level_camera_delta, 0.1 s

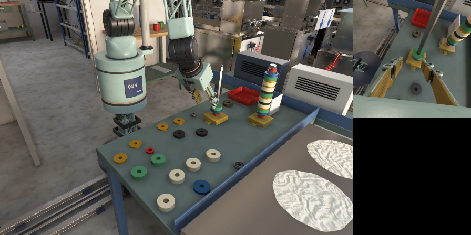R 144 488 951, 35 82 46, 80 -1 -60, 69. Camera 609, 1 52 85, 100 -2 0

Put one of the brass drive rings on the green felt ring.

R450497500500481501500
